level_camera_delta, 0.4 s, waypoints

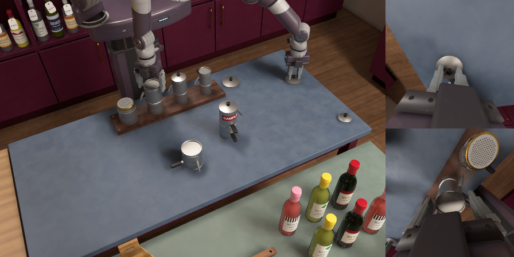R -217 1002 1191, 1 100 0, -94 1 33, 87. L 399 1123 1367, 0 100 0, -100 0 -1, 30. Base. Camera 1972, -4 73 69, 100 5 0

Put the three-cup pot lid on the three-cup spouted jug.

R500496500499500501500 L500499500500500500470 B500500500
